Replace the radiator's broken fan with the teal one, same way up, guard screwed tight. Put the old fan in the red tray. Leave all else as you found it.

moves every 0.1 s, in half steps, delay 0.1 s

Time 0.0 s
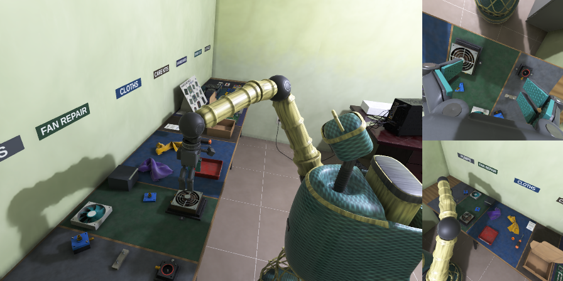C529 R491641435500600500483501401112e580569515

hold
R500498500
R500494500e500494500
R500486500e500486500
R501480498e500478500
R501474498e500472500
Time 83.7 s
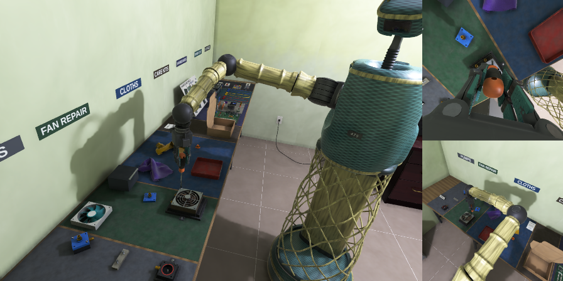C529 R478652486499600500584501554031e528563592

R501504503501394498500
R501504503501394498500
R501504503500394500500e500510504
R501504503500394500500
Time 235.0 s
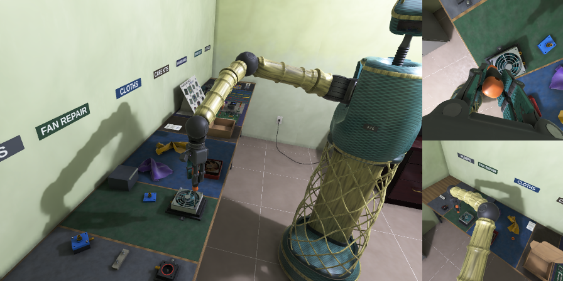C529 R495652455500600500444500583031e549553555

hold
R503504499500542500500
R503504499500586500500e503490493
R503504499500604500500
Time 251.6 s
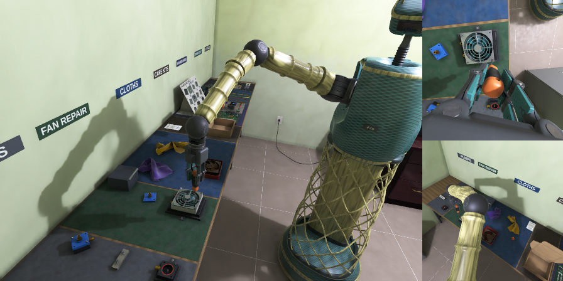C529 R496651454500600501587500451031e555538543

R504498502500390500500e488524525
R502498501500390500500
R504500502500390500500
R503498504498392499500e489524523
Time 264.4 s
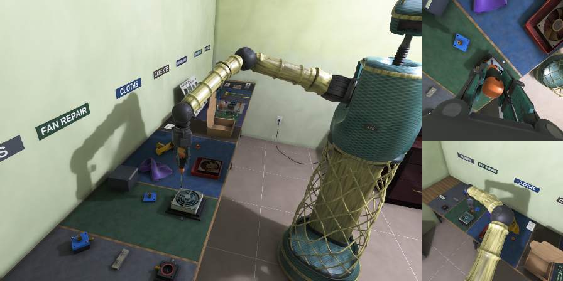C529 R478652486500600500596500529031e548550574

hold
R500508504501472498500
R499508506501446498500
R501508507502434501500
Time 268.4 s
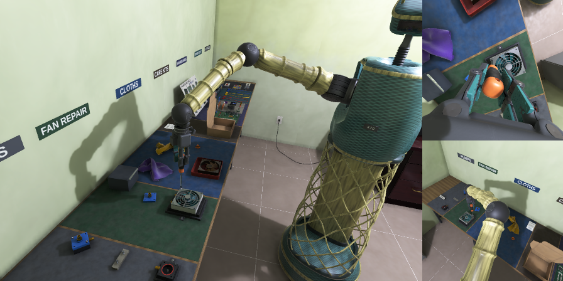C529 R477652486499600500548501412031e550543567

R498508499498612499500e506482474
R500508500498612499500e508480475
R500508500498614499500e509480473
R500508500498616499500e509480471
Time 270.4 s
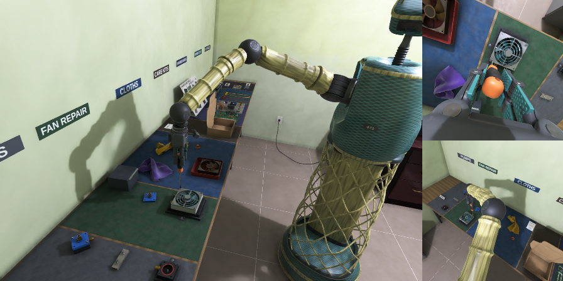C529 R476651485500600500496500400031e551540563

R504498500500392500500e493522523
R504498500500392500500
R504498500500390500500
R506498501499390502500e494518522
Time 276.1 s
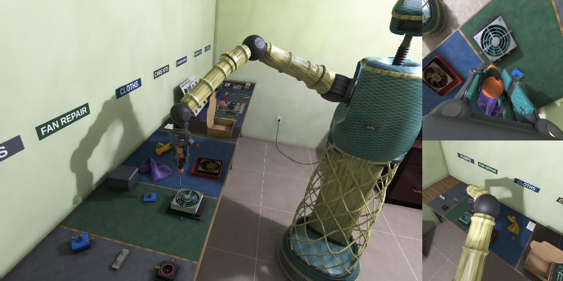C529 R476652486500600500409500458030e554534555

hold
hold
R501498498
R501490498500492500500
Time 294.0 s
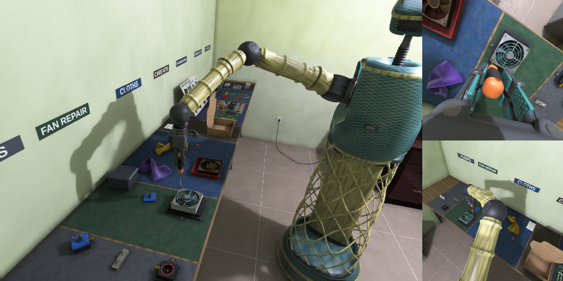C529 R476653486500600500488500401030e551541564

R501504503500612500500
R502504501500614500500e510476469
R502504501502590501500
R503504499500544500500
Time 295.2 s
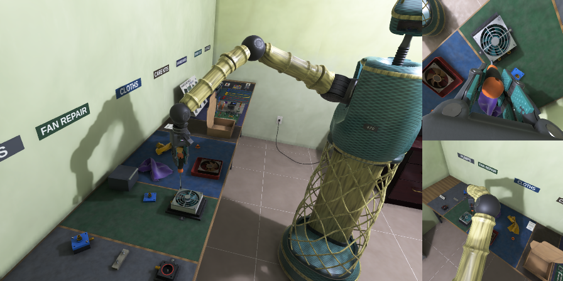C529 R475652487500600500410500457030e554534556

R504496497500392500500e485530535
R501500498500388500500
R502500496500390500500
R504498495500392500500e491524527
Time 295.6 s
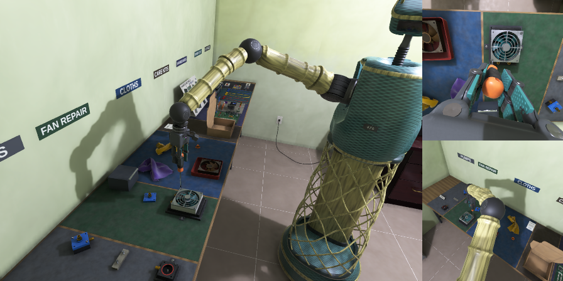C529 R475651486500600500462500407030e552539562

R506496496499390502500
R505498498497390501500
R506498501500390500500e493522523
R504498500500392500500
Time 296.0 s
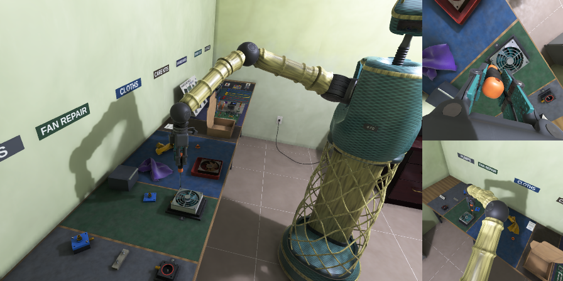C529 R476651486500600500541500409030e550544567

R505498498500392500500
R506498501500390500500e495522520
R506498501499392502500
R505498504499392502500
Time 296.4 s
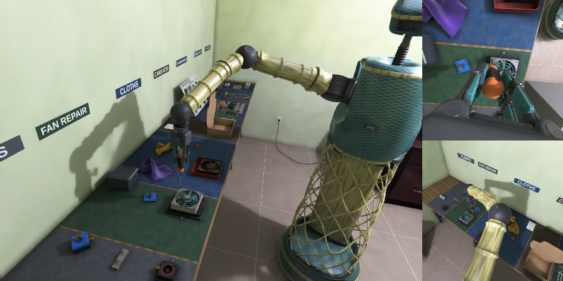C529 R477651486500600500594500467030e549548571

R503496504500394500500e497516516
R504498502502396501500
R502500501499396502500e496518513
R503498504500396500500
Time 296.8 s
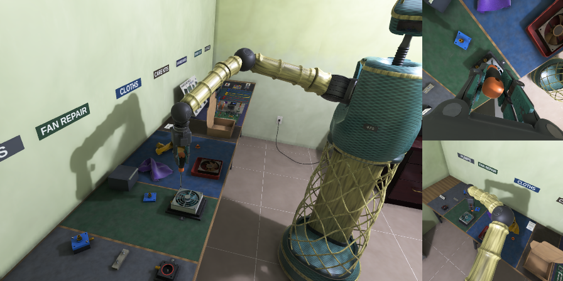C529 R477651486500600500590500544030e548551575

R502498505500396500500e498516514
R502496501500396500500
R501498503500394500500e497516510
R499498502499396502500
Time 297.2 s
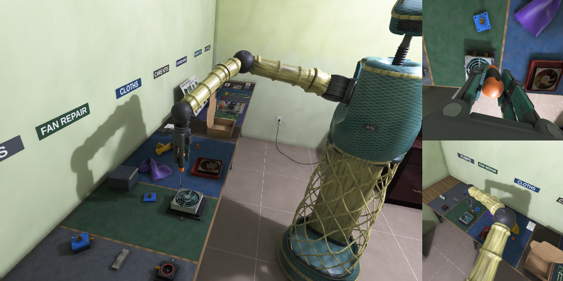C529 R477651487500600500533500594030e547555577

R499498502499396502500
R500498500500418500500e499512506
R501498498500458500500
hold
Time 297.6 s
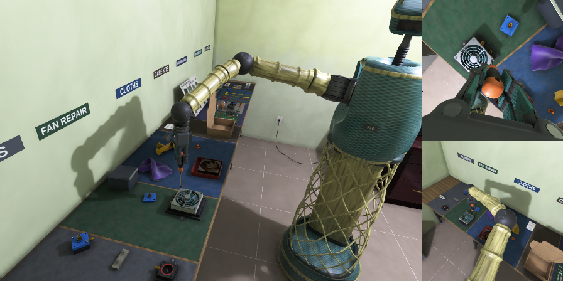C529 R477651487500600500463500593030e547557579

hold
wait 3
R503496499
hold
hold
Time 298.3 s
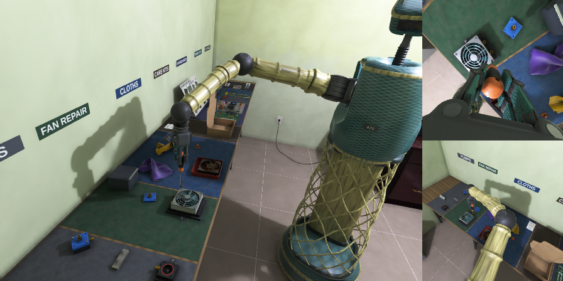C529 R476651487500600500458500591030e547558579

hold
R502506501
R502514501500506500500
R503510499500542500500
R505502498500582500500
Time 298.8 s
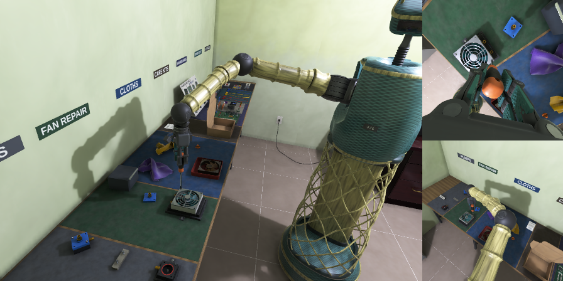C529 R477653487500600500460500592031e547558579

R506502496500602500500e501490494
R504502495500604500500
R502504496500604500500
R502504496500606500500e500490487
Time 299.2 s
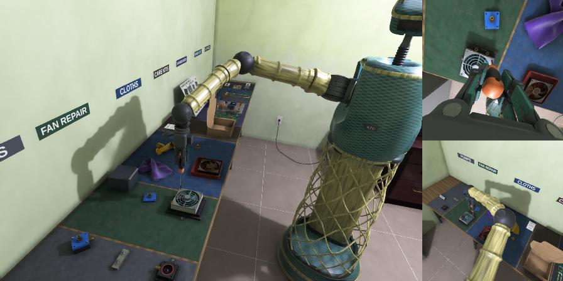C529 R477653487500600500526500596030e547556577

R502504496500606500500
R500504496500606500500
R500504496500598500500e502490487
R500500500500492500500
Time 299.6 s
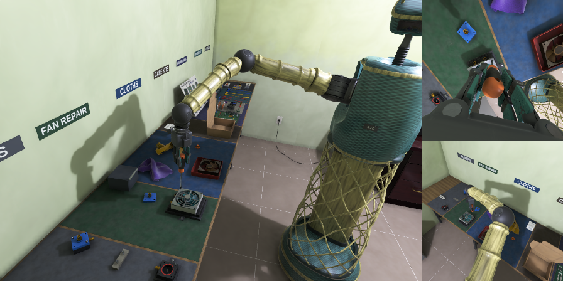C529 R477653486500600500586500551030e548552575

hold
hold
hold
hold
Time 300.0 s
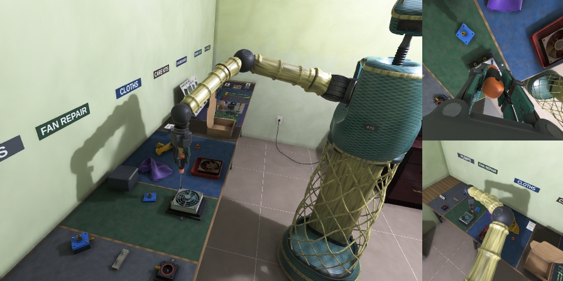C529 R477653486501600500585500553031e548553575

R503502499
R503506499500500500500
R501506498500514500500
R501506498500530500500
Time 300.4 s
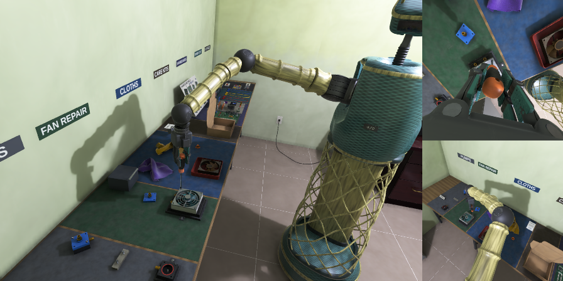C529 R477653486500600500585500553030e548553575

R501506498500538500500
R501506498500540500500
R501506498500542500500
R498506499500542500500
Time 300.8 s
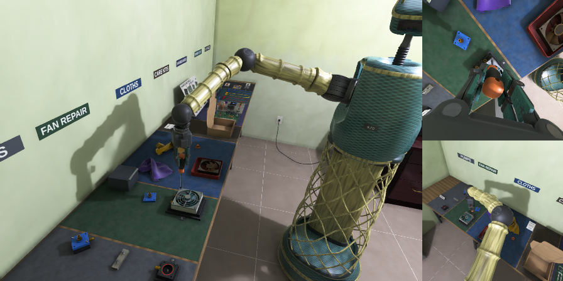C529 R477653486500600500595500531030e548551573

R500506500500528500500
R500506500
hold
hold
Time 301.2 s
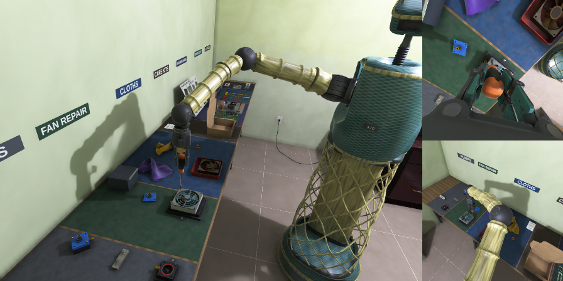C529 R477653486500600500599500514030e548550573

R500502500500494500500
R500498500500484500500
R503484499500482500500e499504511
R504466497501486503500e503492512
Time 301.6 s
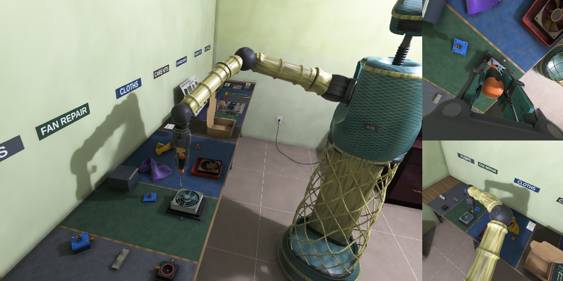C529 R477653486500600500598500519030e548550573

R510446489502502505500
R520440476504514511500
R541462447508498526500
R559492420513474537500e516446452
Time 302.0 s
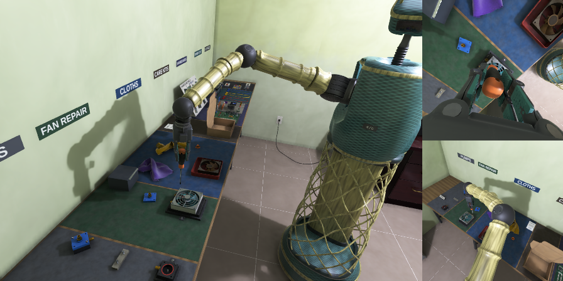C529 R478644484496600501598503519030e550545574

R570510405519462543500e519450425
R569518402524460543500e523454402
R566524405526460542500e528462378
R562530408529462541500e535472364
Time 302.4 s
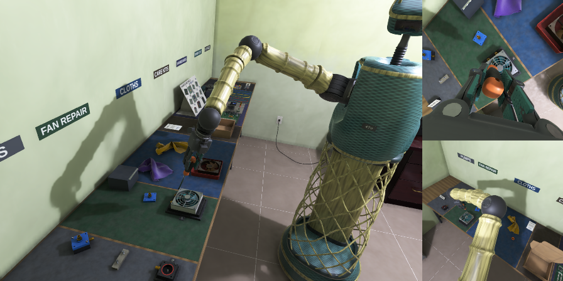C529 R491645466466594509586527543030e554533558

R555538413534466541500e542488349
R547546416536468540500e550504337
R545554417537468538500e559522333
R545556417540472537500e565542334
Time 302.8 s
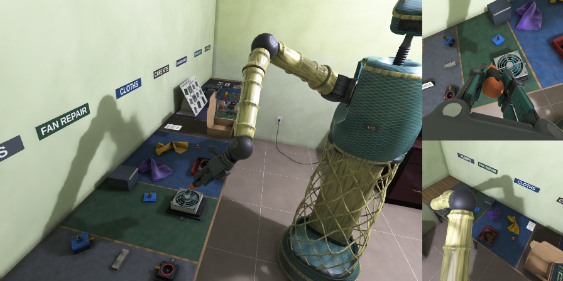C529 R503652447437576516561536571030e563530527

R543564425542476538500e568570337
R537576438542480538500e569592349
R530594457539484539500e568616364
R524606469537488538500e566636383
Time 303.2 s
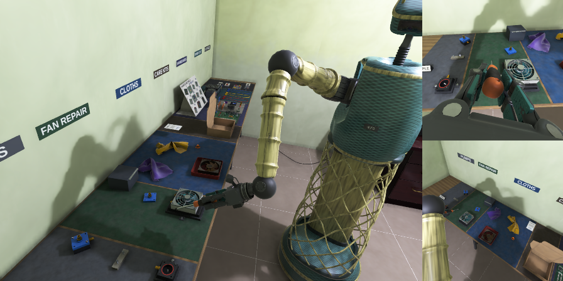C529 R512667432416549521537525590030e577544493

R519612480538492536500e563656402
R514608485534494534500e560666422
R508600488530496530500
R502588492523498522500e540640473
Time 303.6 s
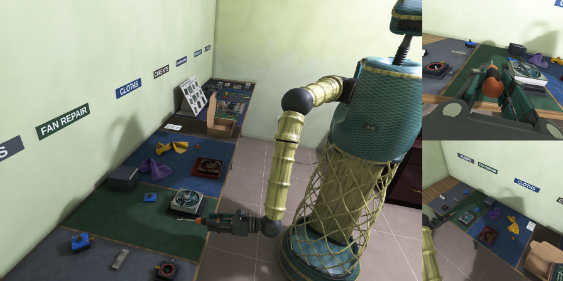C529 R516689426405519524526508596030e591575471

R496564498514498513500e521598493
R495540506
R495516506
hold
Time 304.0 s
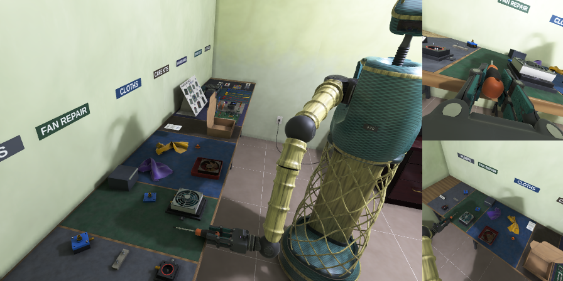C529 R516704425403506523523500597030e597597468

hold
hold
hold
R499500502
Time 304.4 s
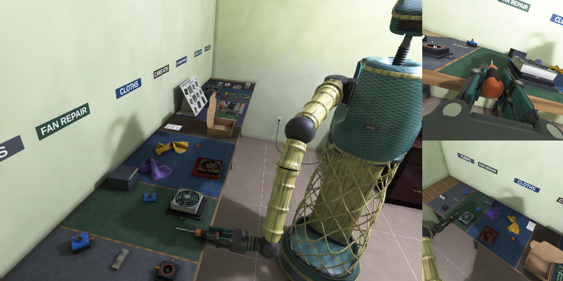C529 R516705425403506524524500597030e597598468

R498500504
hold
R499500502
hold
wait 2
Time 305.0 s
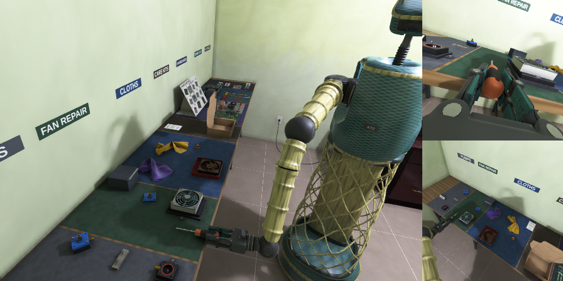C529 R516705425403506523524500597030e597598468

hold
R502502501
R505504503
R505506503501498503500
R505506503
R504508500
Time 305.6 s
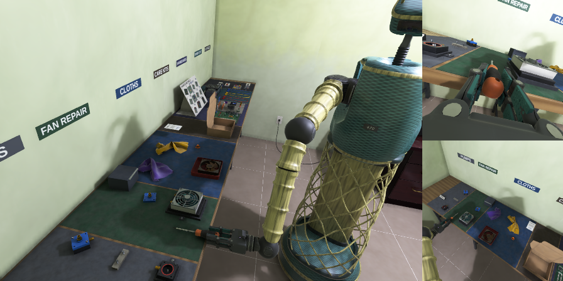C529 R516706426403505523523500597030e597598468

R503508499
R500500500
hold
hold
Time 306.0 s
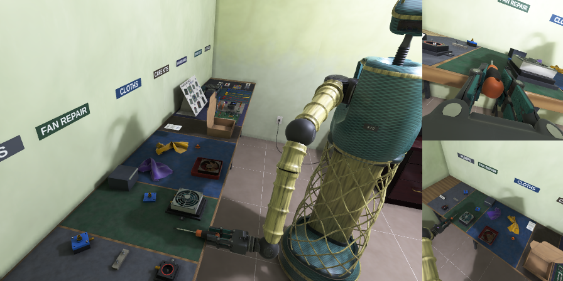C529 R517707426403505523523500597030e598600468

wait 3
R501500498500500500523
hold
hold
R500498500498500499500
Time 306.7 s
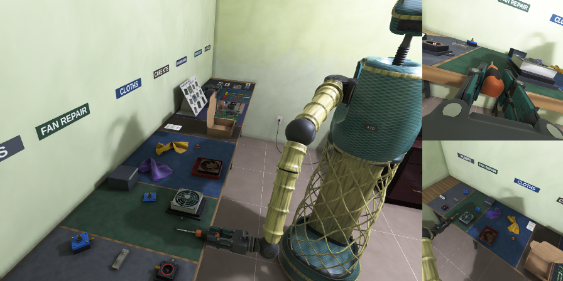C529 R517707426403505523523500597042e598600468

R502498501
hold
hold
hold
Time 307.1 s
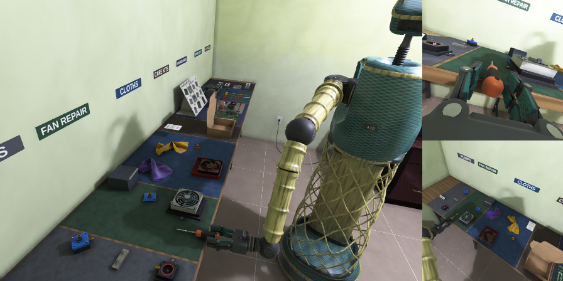C529 R517707426403505523523500597054e598599468

hold
hold
R501498498
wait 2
R502500501501500498500
R502498501498500490500
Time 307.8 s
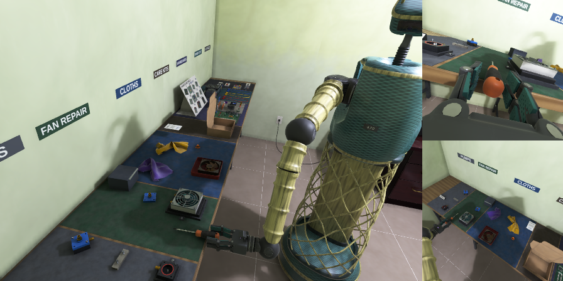C529 R517707426403505523523500597054e598599468

R503494499496500480500
R505490498491500464500
R509490500487500449500e444400537
R510486498486500442500e432394558
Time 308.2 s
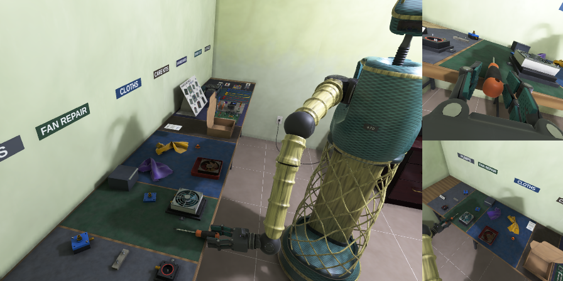C529 R517706425405520522523500597054e594590469

R512488499484500437500e424404574
R510486498483500434500e423414585
R505490498485500435500e422440598
R495496502485500435500e417476607
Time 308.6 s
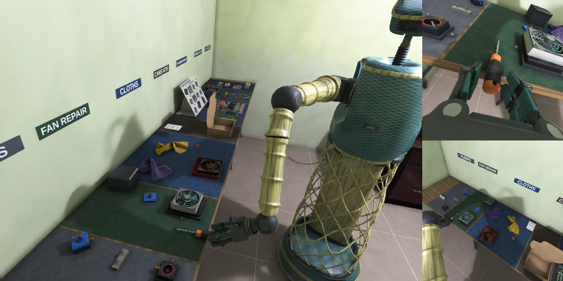C529 R520703425423561518523500597054e579570483

R480504506485500435500
R471506508483500434500
R471506508482500436500
R474504508484500441500
